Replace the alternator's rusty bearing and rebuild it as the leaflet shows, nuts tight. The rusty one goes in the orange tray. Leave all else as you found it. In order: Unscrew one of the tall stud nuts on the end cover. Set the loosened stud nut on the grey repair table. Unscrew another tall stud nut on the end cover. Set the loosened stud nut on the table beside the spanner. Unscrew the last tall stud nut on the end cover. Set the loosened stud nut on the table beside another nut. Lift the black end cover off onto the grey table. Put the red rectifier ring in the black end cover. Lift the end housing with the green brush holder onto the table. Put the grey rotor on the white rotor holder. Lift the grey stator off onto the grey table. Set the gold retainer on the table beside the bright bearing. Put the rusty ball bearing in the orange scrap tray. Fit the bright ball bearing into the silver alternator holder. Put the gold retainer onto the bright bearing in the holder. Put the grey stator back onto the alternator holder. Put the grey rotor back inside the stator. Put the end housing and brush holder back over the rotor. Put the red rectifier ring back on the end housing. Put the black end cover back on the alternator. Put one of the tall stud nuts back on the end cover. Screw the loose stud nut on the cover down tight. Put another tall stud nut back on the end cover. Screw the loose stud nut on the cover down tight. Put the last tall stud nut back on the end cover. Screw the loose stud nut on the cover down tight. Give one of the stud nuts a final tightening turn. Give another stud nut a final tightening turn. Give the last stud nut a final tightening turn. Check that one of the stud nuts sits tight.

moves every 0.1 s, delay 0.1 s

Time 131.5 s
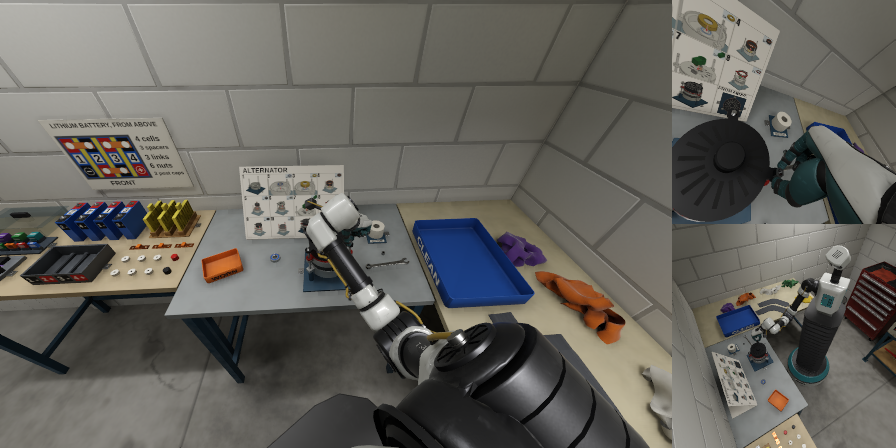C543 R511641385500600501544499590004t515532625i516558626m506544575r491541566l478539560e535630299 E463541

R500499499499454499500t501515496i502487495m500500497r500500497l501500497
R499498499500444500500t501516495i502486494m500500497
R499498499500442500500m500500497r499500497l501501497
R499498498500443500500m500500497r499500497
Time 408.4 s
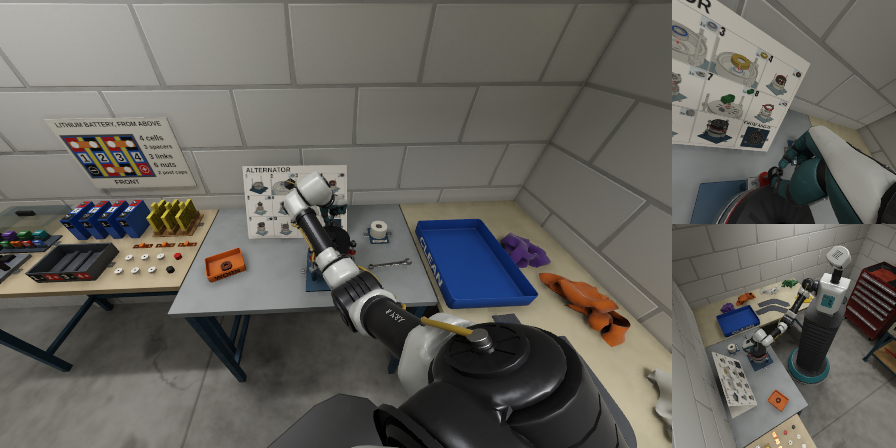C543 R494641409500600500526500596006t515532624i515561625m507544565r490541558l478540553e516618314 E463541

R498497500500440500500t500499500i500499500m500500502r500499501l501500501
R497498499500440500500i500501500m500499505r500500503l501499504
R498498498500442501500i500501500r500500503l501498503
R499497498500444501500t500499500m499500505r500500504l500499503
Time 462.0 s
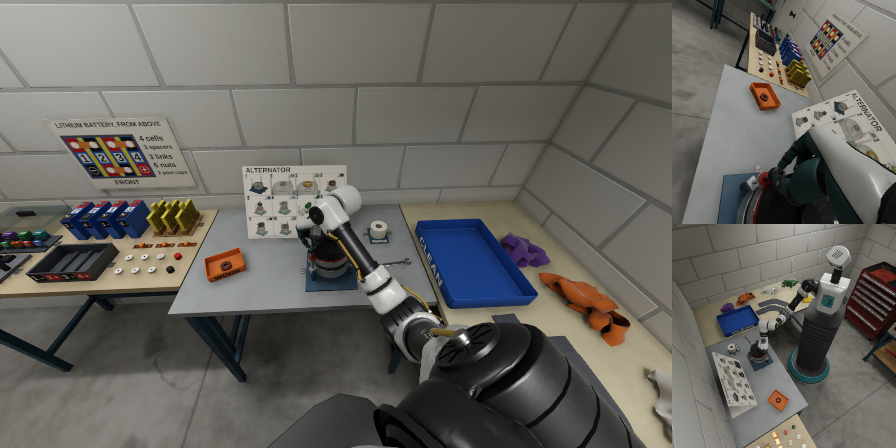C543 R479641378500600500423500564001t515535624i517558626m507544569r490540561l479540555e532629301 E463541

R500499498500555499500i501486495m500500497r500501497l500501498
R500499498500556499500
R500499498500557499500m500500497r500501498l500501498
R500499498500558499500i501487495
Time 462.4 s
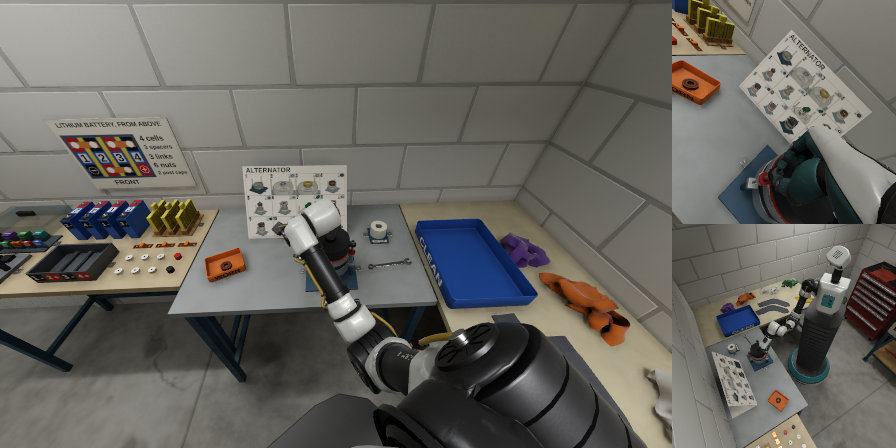C543 R480641378499600500489500599001t515535624i517558625m507544565r490541558l478540553e512632291 E463541

R500498498500530499500t501506498i501494498m500500499
R500498499500486499500t500499500i501500500m500500501r500500501l500500501
R501498500500454499500t500497500i501502500
R500498499500444499500t500497500i500504500
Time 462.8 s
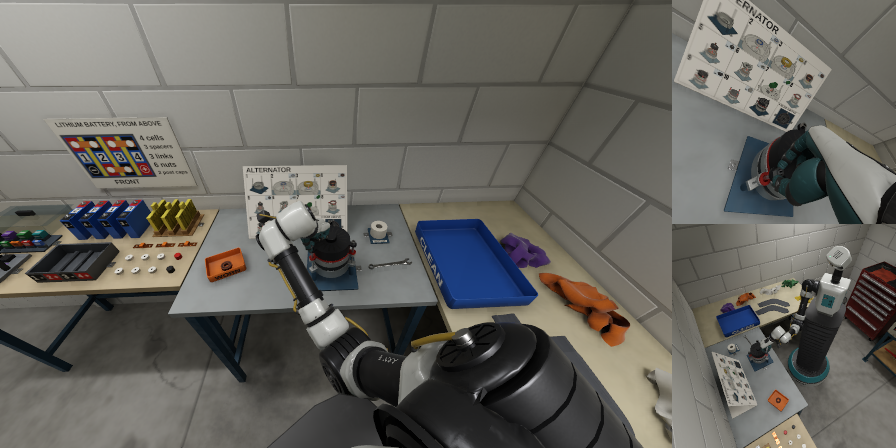C543 R480641378500600500508500600003t515533624i517558626m507544565r490541558l478541553e513631292 E463541

R499498499500442500500m500500501
R497498499500443501500
R497498498500444501500i499501500m500500504r500500502l500500502
R498497498500443501500i499501500m500500505r500500504l500500503
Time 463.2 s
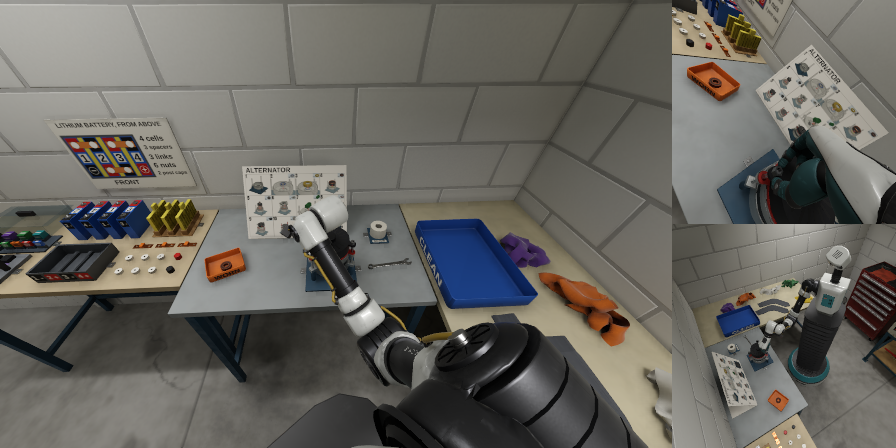C543 R479642378501600500436501576007t515531624i516562626m507544566r490541558l478541553e532629301 E463541

R499497498500442501500l501499505
R499497498500440501500m499501503r500500504l501498503
R498497498500443501500t500504500i500495500m499500504r500499504l501499503
R498497499500453501500
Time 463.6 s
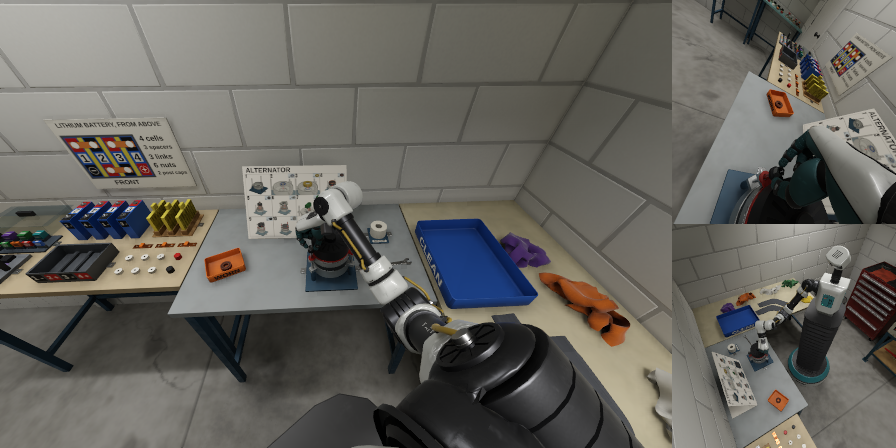C543 R479642378501600500400501506007t515531624i516563626m506544571r490541563l479539558e535619314 E463541

R498497499499471501500t500504500i501494500
R500497498499497500500t500501500i500497499
R501497498500521500500t500506498i501493498m500500499r500500499
R501498498501542500500t501512496i502489496m500500497r500500497l500500497
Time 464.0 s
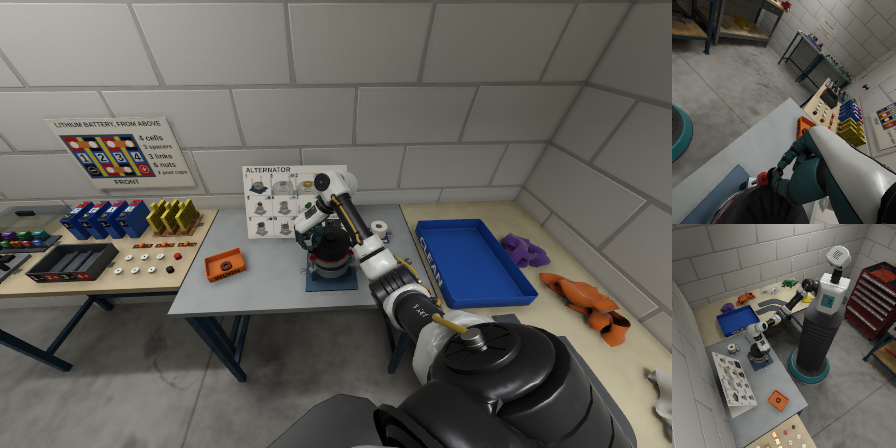C543 R479641378501600500402500479003t515533625i516559626m506544574r490540566l479539559e534617316 E463541

R501498498501554500500t502515495i502486495
R500498498500558500500t502513496m500500497r500500497
R500498499500558501500t502513496i502485494m500500497r500500497l501501498
R500498499501557500500m500500497l501501498
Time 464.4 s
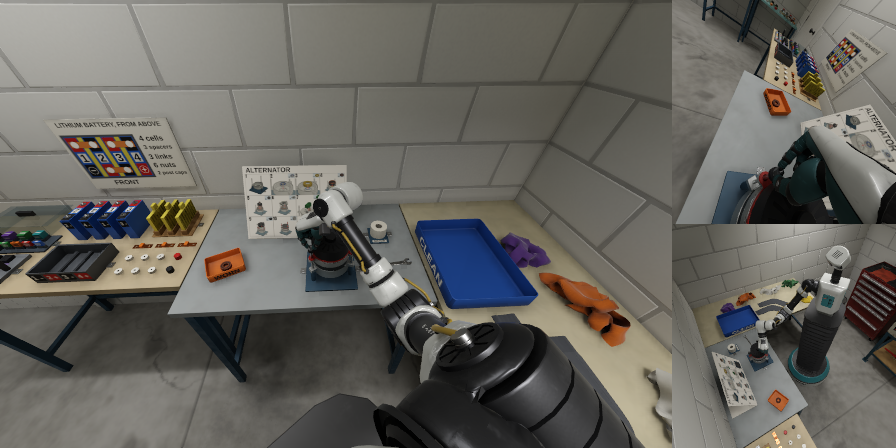C543 R479642378500600499413501549001t515535624i516558626m506544571r491540562l479539556e535627304 E463541

R500498498501556500500m500500497r500500497l501501498
R500498498500556499500i502486495m500500497r500500497l500500498
R500498498500556499500
R500498498500558499500m500500497r499501498l500500498
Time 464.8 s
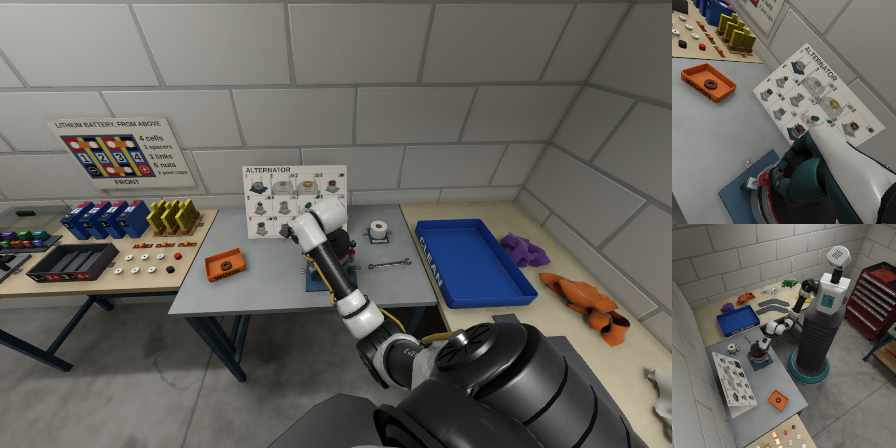C543 R480642378499600500473500596001t515535624i516558625m506544567r491540559l479540553e517632293 E463541

R500498498500557499500t502512496i502488496
R500497498500523499500t501505499i501495499m500500499r500501500l500501500
R499498499500478499500t500499500i500501500m500500502r501499501l500500501
R500498500500450499500t500497500i500502500
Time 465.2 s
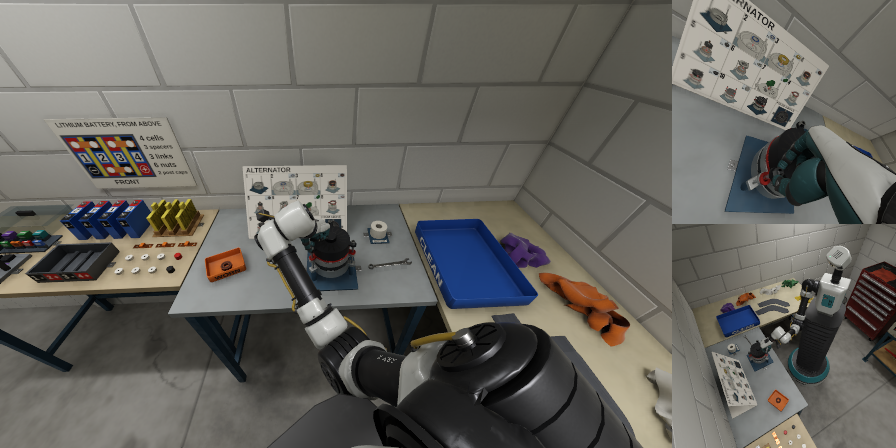C543 R480642378500600500522500598002t515534624i516558626m506544565r490541558l479541552e509631291 E463541

R500498499501442500500t499497500i499503500
R499498499501442500500
R498498498500443500500
R497497498500444500500i500502500m500500502r499500503l500500502
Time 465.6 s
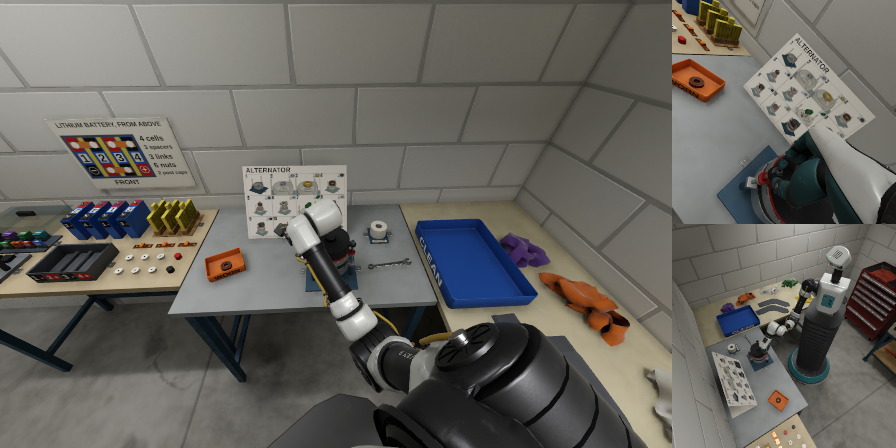C543 R480642379501600500448500585006t515531624i515561626m506544567r491540559l479540553e528631299 E463541

R498498498500443501500
R498498498499442501500m500499503r499500503
R499498498499440501500m500499503r500501503l500500502
R498497499500445501500t500505500i500494500m500500505r500501505l501499505
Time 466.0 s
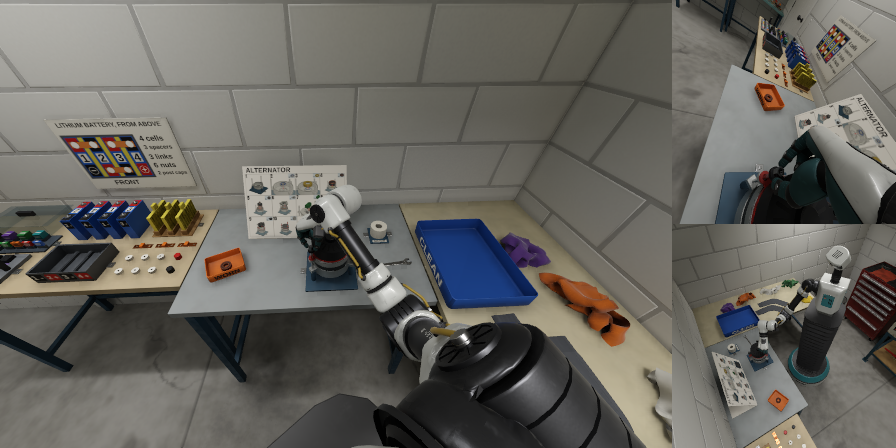C543 R479642378501600500403501523007t515531624i516562626m506544570r490539562l478540555e537621312 E463541

R498497499500455501500m500500504
R499497498499475501500t501505500i501493500
R500497498499502501500t501502499i501496498
R501498498500527500500t501508497i502491497m500500499r500500498l500500499
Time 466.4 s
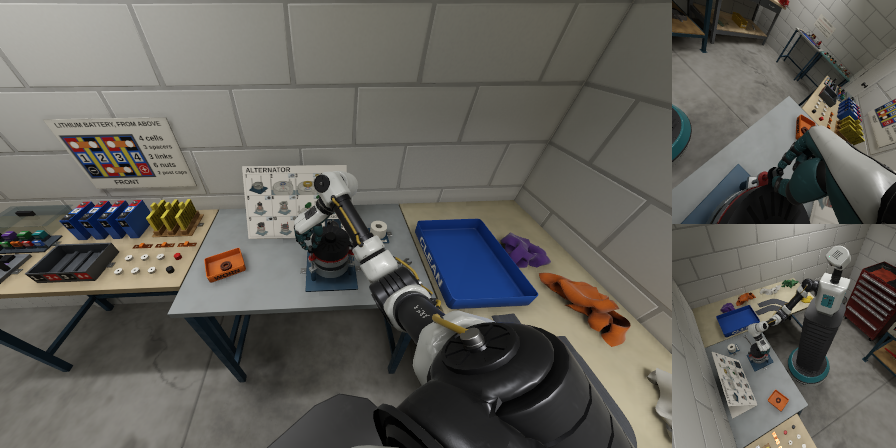C543 R479642378500600500404500473003t515533625i516559627m506543574r490540566l479539560e533616317 E463541

R501498498500546499500t501514495i502487495m500500497r500500497l500500497
R501498498501555500500t502515495i502485494
R500498498501558500500i502484494m500500497r500500497l501500497
R500497499501558500500m500500497r500500497
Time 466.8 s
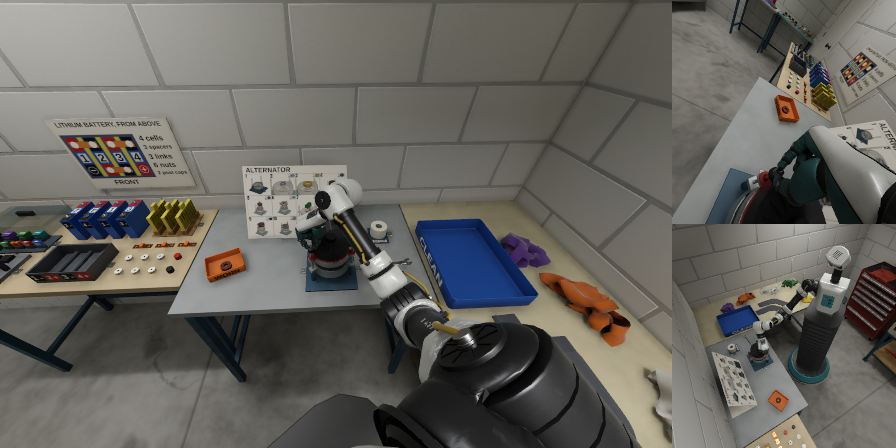C543 R479642378501600500406501535000t514535624i516558626m506544572r490540564l479539557e537626306 E463541

R500497499500556500500m500500497r500500497l501500498
R500497498501555500500m500500497r500500497l500500498
R500497498501557500500
R500497498501558499500m500500497r500500497l500500498
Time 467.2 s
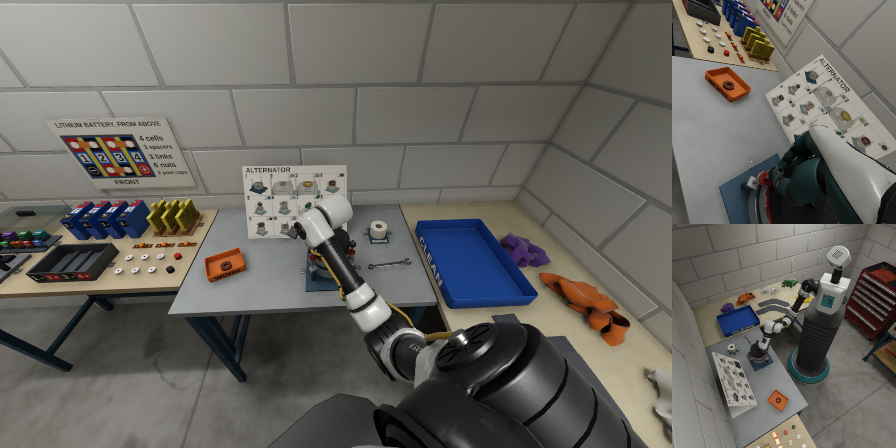C543 R480642378500600500458500591001t514535624i516558626m506544568r490540560l479540554e520632294 E463541

R500497498500558499500
R500497498500552499500t502510497i502489496
R500497499501514499500t501503499i501496499m500500501r500500501
R499497499501472499500t500499500i500501500l500500501
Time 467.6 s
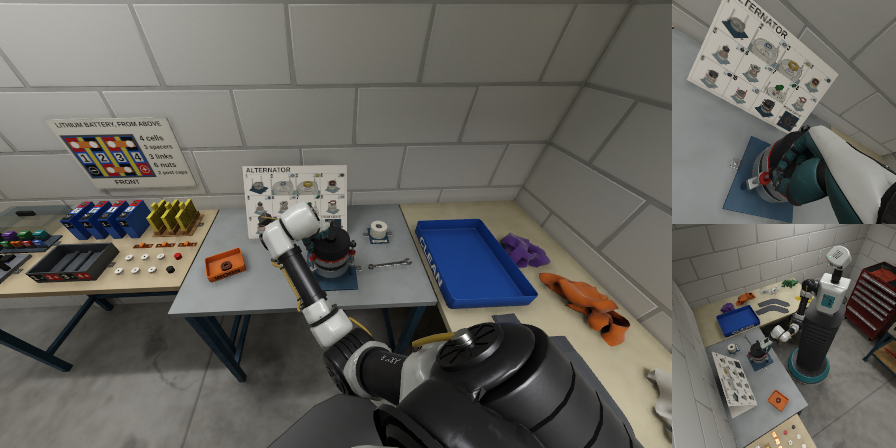C543 R480642378500600500528501596001t515535624i516558626m507544566r491540558l479540553e507630291 E463541

R500497499500448500500t500497500i499503500
R500498499500443500500i499504500m500500501
R499498499500443500500t499498500
R498498499500444500500i500503500r500500501l500500501
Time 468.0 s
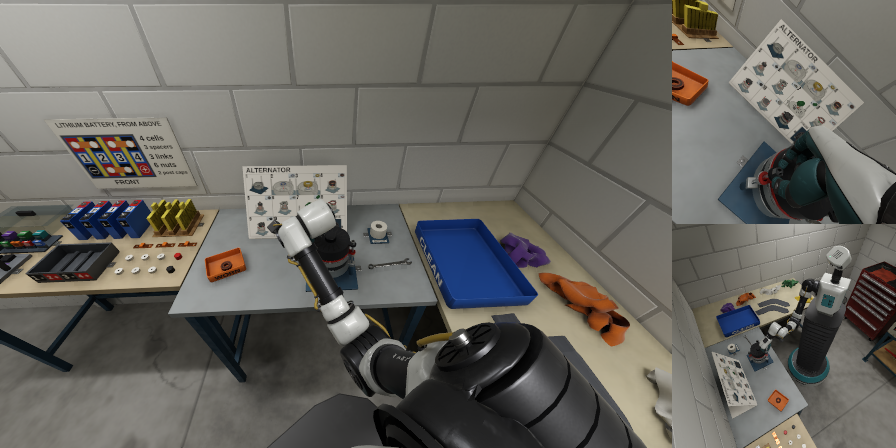C543 R480642379501600500461500592006t515532624i515561626m507544568r491540559l479540554e524632296 E463541

R497497498500444501500t501500500m500500502r500500503l500500502
R498498498500442501500t501500500i500501500m500499504r500500503l501499503
R499498498500442501500m500500505r499501503
R499498499499441501500m500499503r499501503l500499502
